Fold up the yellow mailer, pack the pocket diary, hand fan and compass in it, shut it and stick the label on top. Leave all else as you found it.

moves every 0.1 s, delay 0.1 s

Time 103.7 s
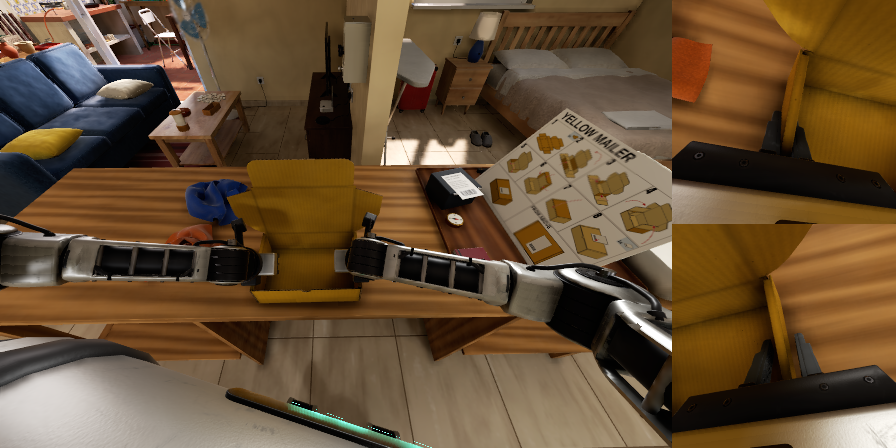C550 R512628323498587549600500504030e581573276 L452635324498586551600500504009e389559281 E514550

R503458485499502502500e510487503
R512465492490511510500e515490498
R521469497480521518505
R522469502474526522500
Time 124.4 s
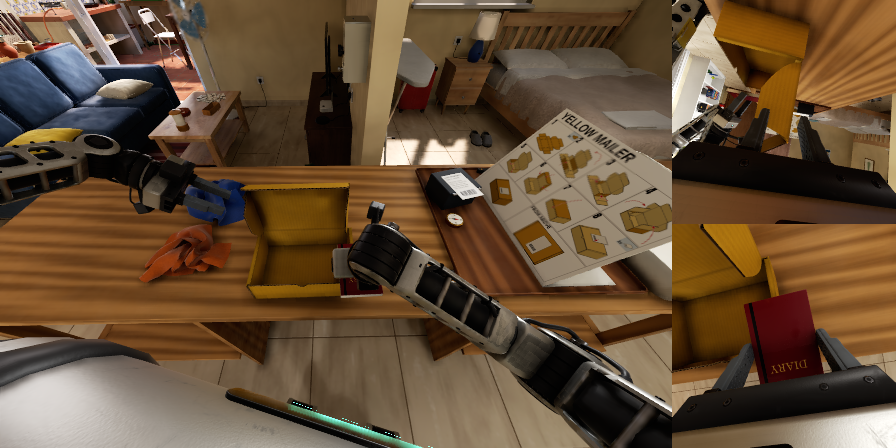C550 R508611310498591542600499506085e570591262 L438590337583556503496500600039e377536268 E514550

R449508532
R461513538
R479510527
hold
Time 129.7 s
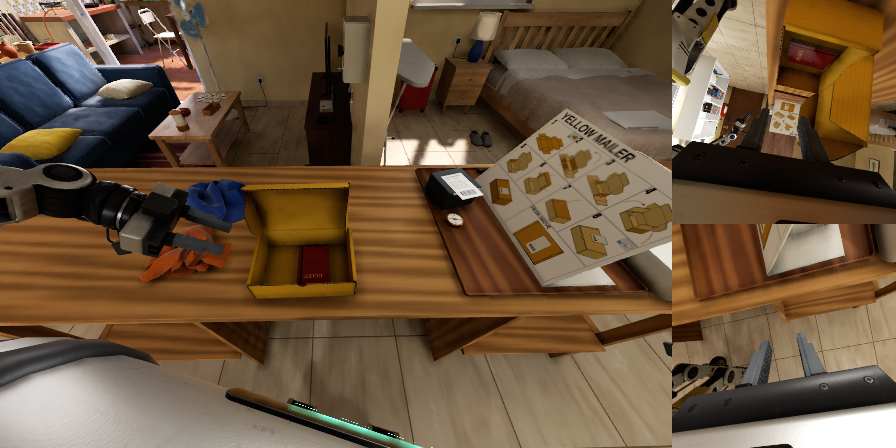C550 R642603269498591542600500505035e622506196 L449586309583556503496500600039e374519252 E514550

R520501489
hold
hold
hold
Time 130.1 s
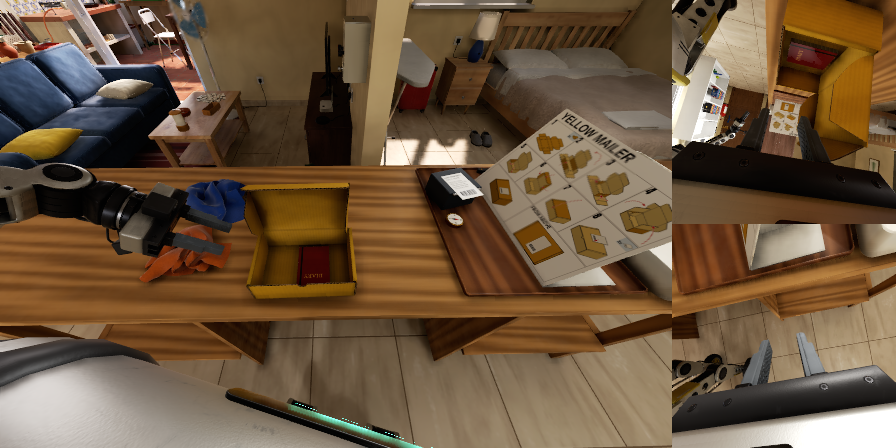C550 R650603265498591542600500505035e622510192 L449586309583556503496500600039e374519251 E514550

hold
hold
L500499500
hold
hold
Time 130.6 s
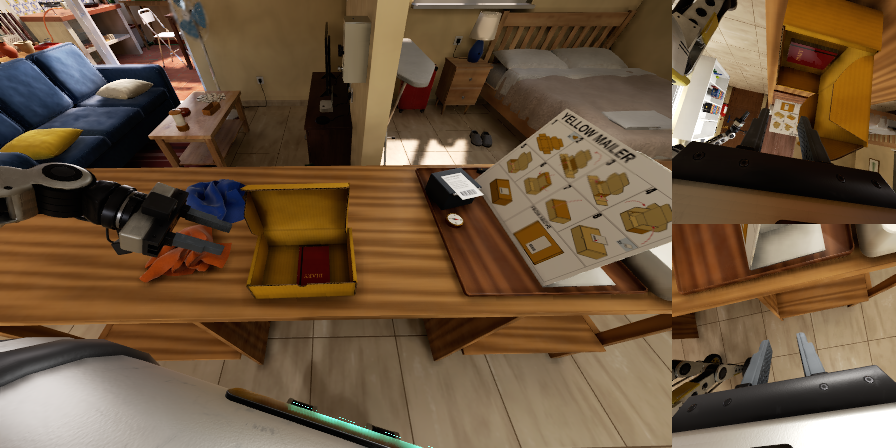C550 R650603265498591542600500505035e622510192 L449586309583556503496500600039e374519251 E514550

hold
B500500501
B501500505
B501500511
B502500517
B502500523
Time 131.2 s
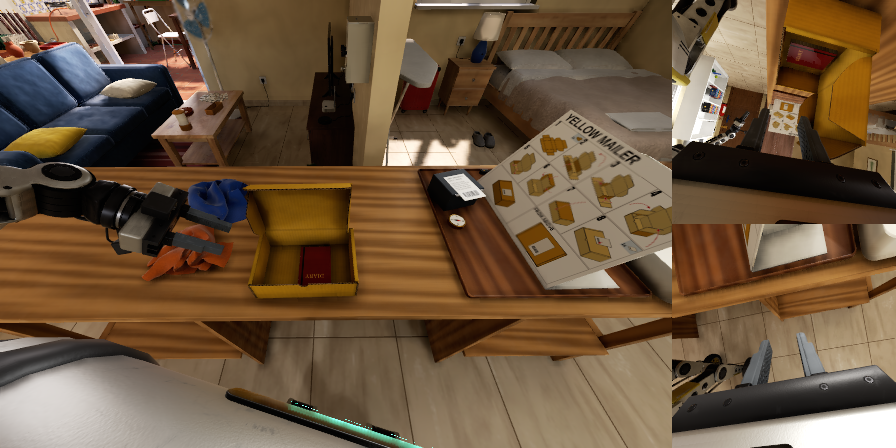C550 R650603265498591542600500505035e622510193 L449585309583556503496500600039e374519251 E514550

R500500501 B503500529
B503500535
B504500540
B504500544
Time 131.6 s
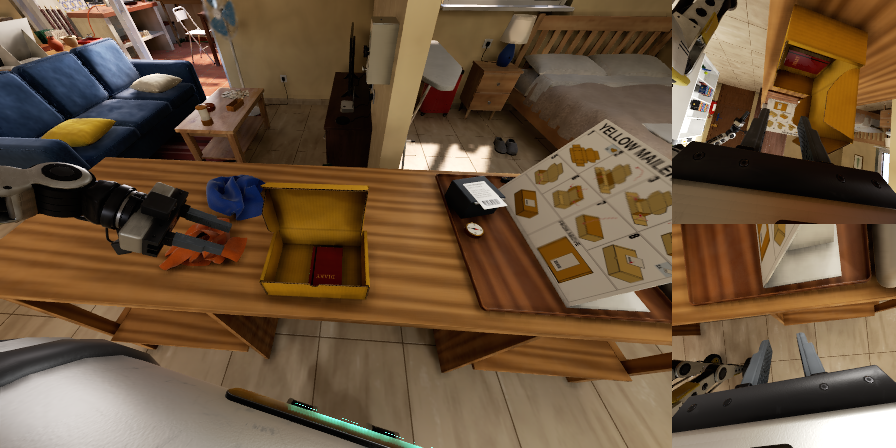C550 R650603265498591542600500506035e622510192 L449585309583556503496500600039e374519251 E514550

B505500549
R499500501 L499500500 B505501555
B505501559
B506500563
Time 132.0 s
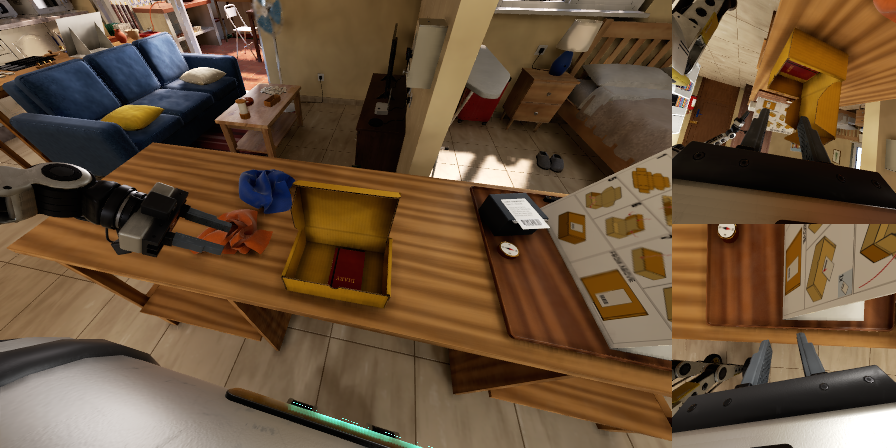C550 R650603265498591542600500505035e622510195 L449585309583556504496500600039e373519249 E514550

L500500499 B506500567
B507500571
B507501574
B507501577
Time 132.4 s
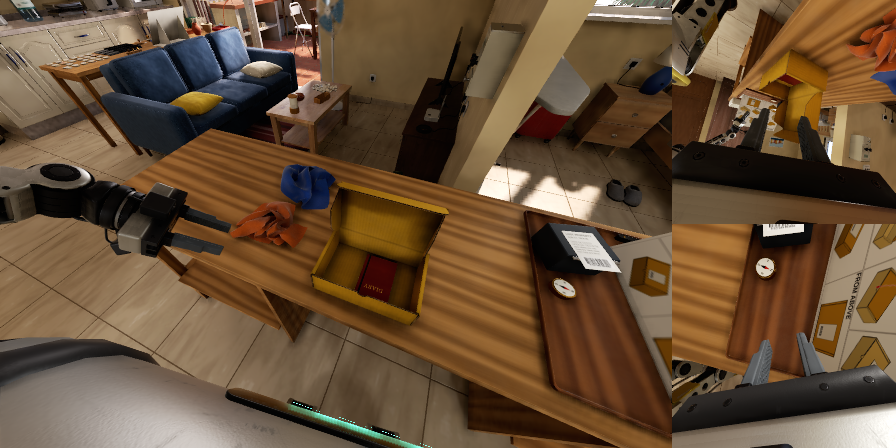C550 R649603265498591542600500506035e622510192 L449585308583556504496500600039e374519251 E514550

B507501579
B508500581
B508500583
R500500501 B508500585
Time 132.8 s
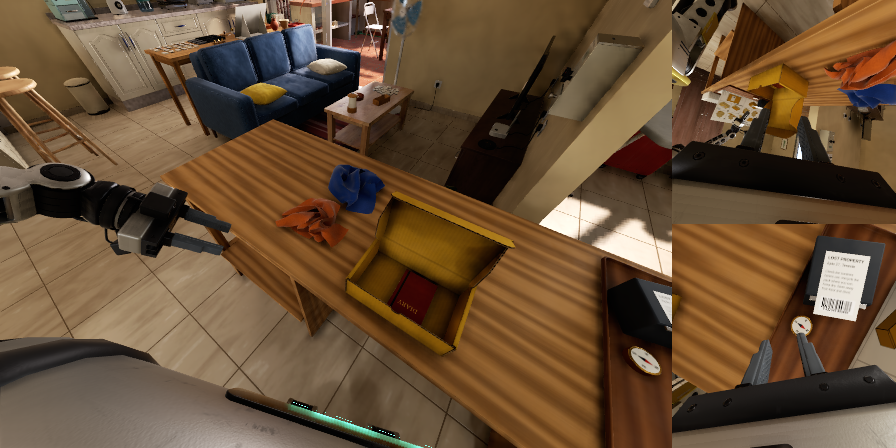C550 R650603265498591542600500506035e622510192 L449585308583555504496500600039e374519251 E514550

B508501586
B508501586
B508501586
B508501586
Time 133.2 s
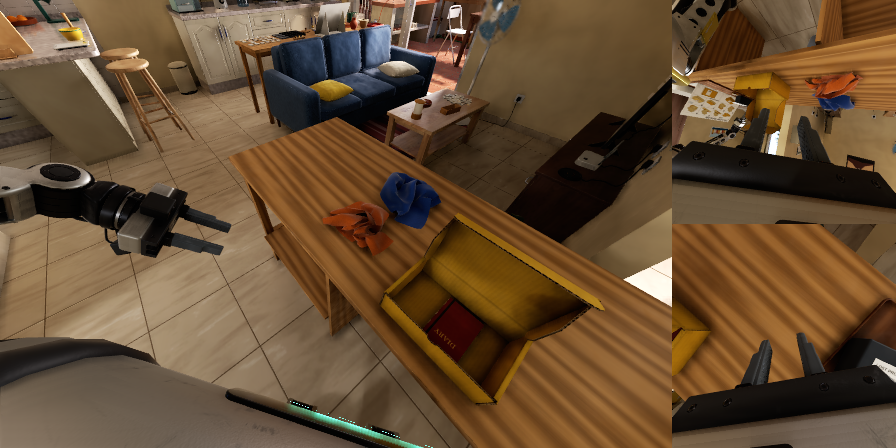C550 R650603266498591542600500506035e622510192 L449585308583556504496500600039e374519251 E514550

B508501585
B508500584
B508500582
B507500581
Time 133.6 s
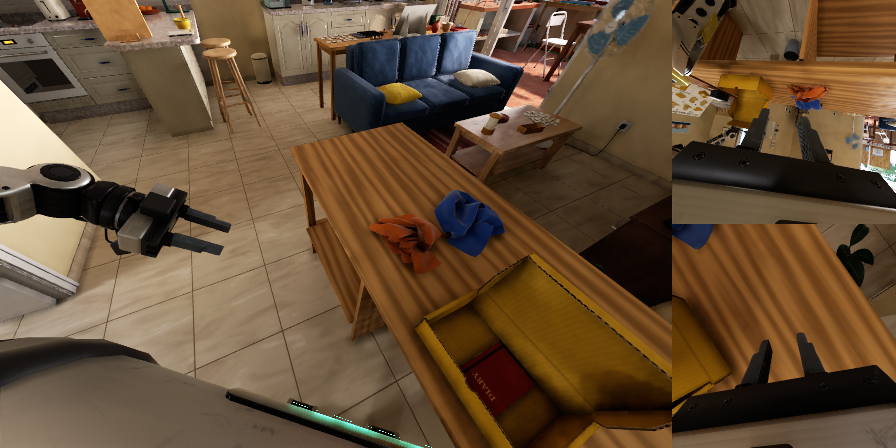C550 R650603265498591542600500506035e622510192 L449585308583555504496500600039e374519251 E514550

B507501578
B507501576
B507501573
B507500569
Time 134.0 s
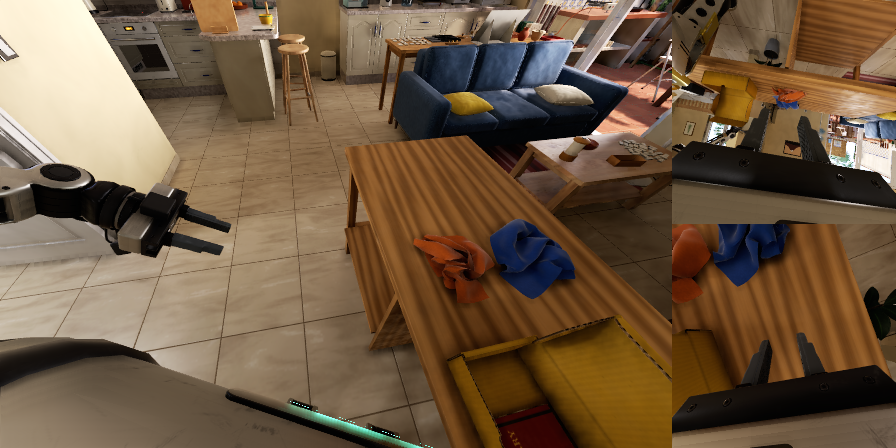C550 R650603265498591542600500506035e622510192 L449585308583555504496500600039e374519251 E514550

R500500499 B506500565
B505500562
B505500558
B505500553
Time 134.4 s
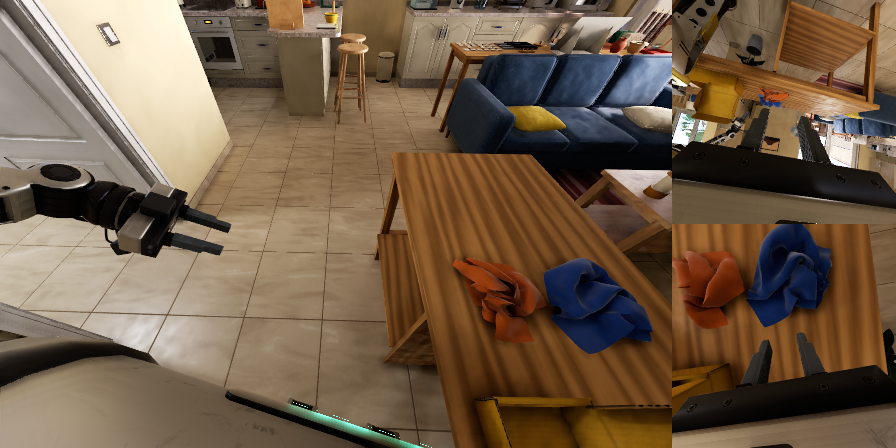C550 R649603265498591542600500506035e622510192 L449585308583556504496500600039e374519251 E514550

R501500500 B505500547
B504501542
B504501538
L500500500 B503500533
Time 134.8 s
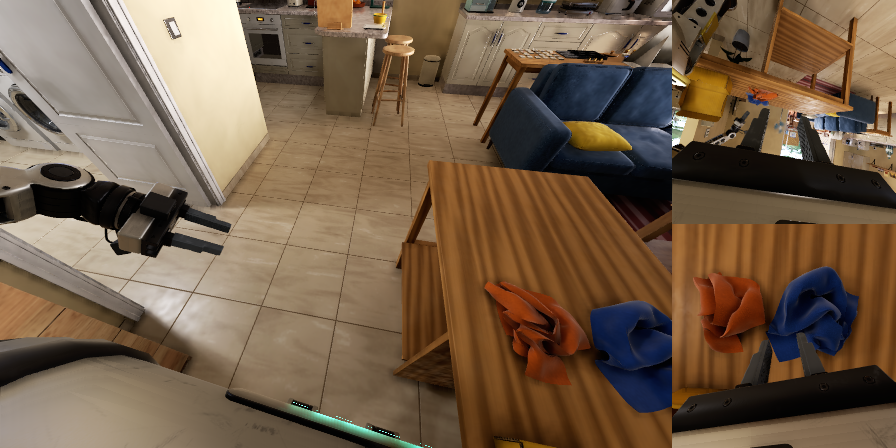C550 R650603265498591542600500505035e622510192 L449585308583556504496500600039e374519251 E514550

R500500499 B502500526
L501500500 B502500520
B502500515
R500499500 L501500501 B501500509
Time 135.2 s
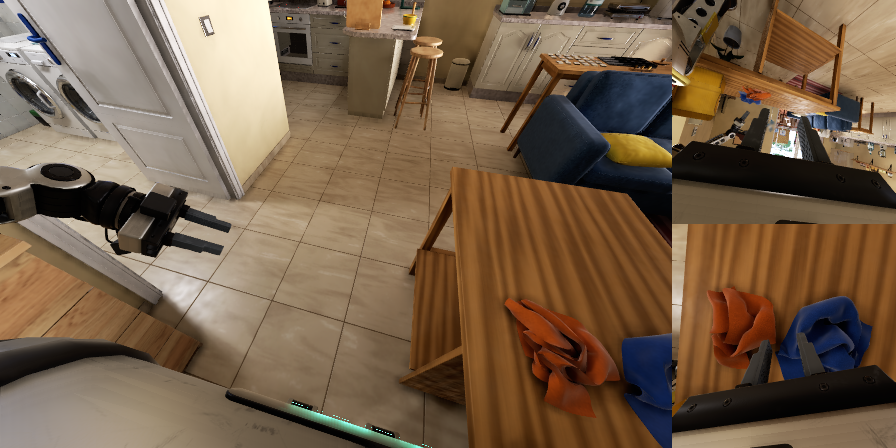C550 R650603265498591542600500505035e622510192 L449585308583556504496500600039e374519251 E514550

B499500504
R500500499 B493500501
B482500500
B470500500
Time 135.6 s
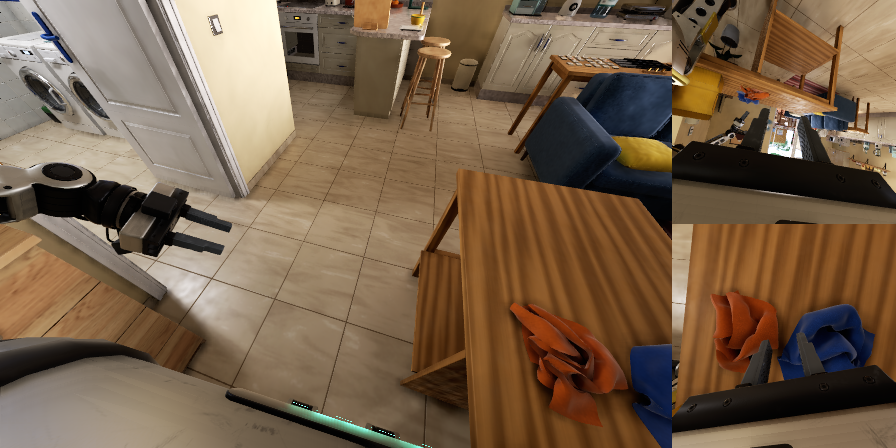C550 R650603265498591542600500505035e622510192 L449585308583556503496500600039e374519251 E514550

B459500500
B450500500
B443500500
B438500500
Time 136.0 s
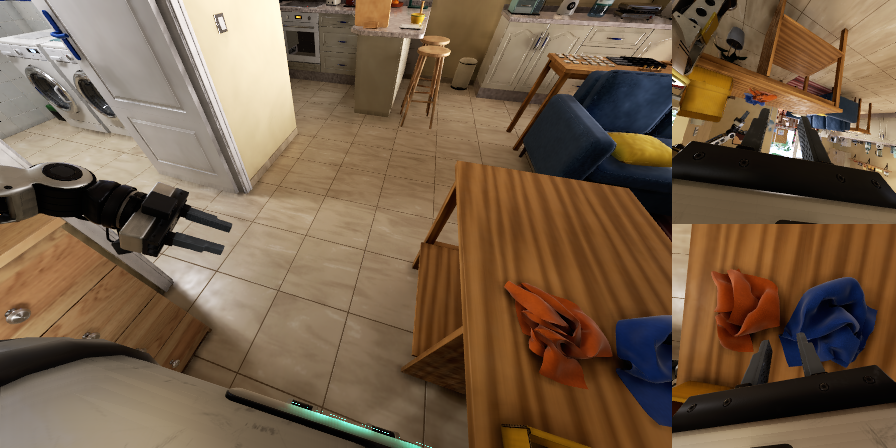C550 R650603265498591542600500505035e622510192 L449585308583556503496500600039e374519251 E514550

B435500500
B434500500
B436500500
B440500500
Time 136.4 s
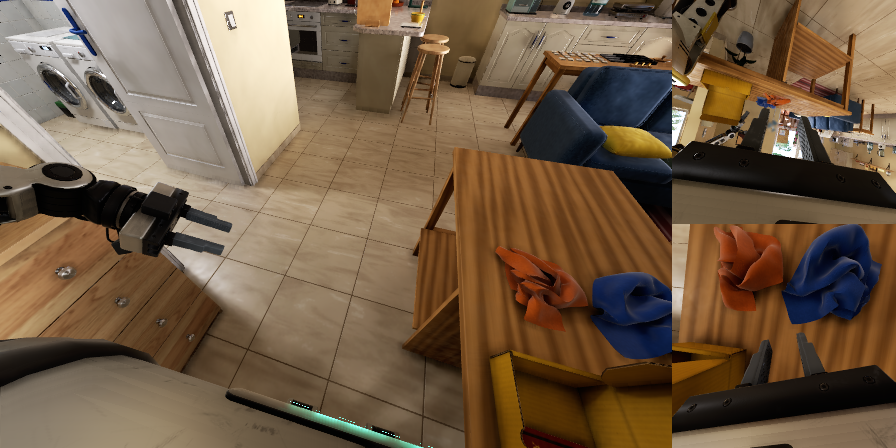C550 R650603265498591542600500505035e622510192 L449585309583556503496500600039e374519252 E514550

B446500500
B454500500
B464500500
B475500500
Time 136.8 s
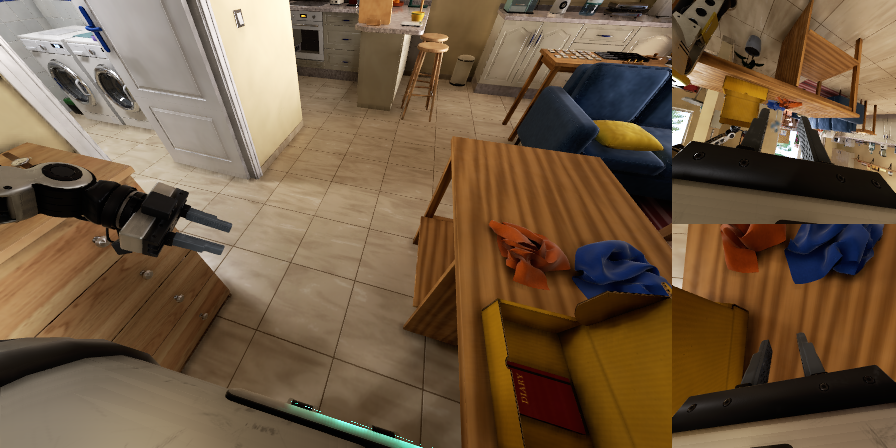C550 R650603265498590543600500505035e622510192 L449585309583555504496500600039e374519252 E514550

B487500500
B495500497
B497500486
B493500470
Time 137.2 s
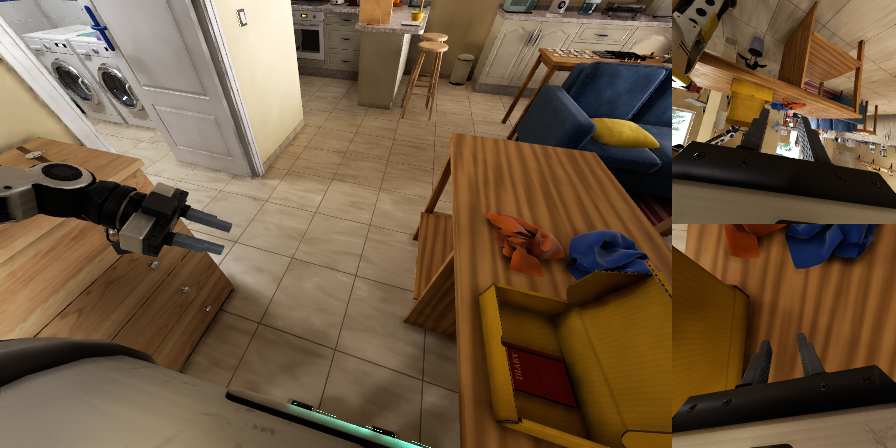C550 R650603265498591542600500505035e622510192 L449585309583556504496500600039e374519252 E514550

R501500498 B489500454
R501500497 L501500499 B485501442
B483501434
B482501430
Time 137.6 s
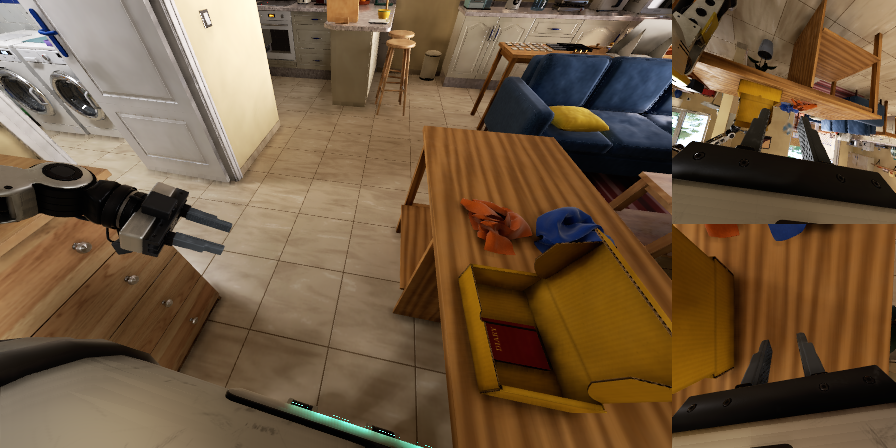C550 R650603264498591542600500505035e622510192 L449585309583556503496500600039e374519252 E514550

B482501430
R500500499 B483501433
B485501441
B488501452
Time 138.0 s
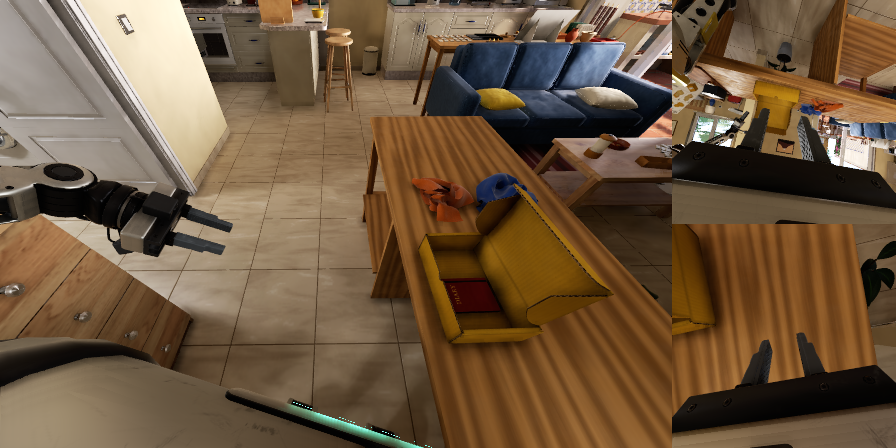C550 R650603264498591542600500506035e621510192 L450585309583556503496500600039e374519252 E514550

R499500502 B492500466
B496500481
R500501502 L499500501
R500500502 L499500500
